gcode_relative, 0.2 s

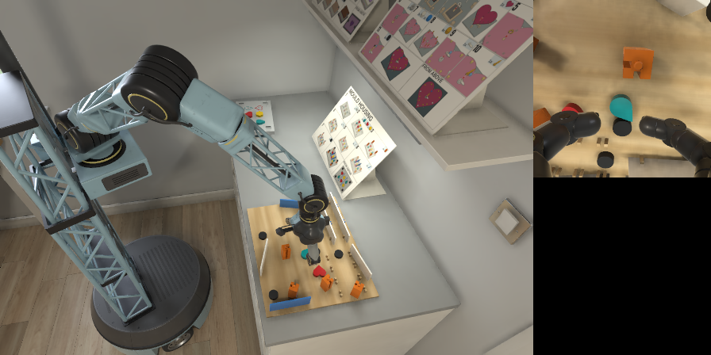R 492 -585 52, 5 -2 -100, 38 92 0, 42, tips 0 -36 159, 30 120 161, 0 29 160, -30 119 162. Camera 50 -967 966, 41 57 -71, 82 -57 1

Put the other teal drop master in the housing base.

G91 G1 X-0.1 Y-0.3 Z-23.1 A0.0 B0.0 C0.0 S41.0
M100 (index) 0.0 1.0 -0.9
M100 (ring) 0.0 0.8 -1.5
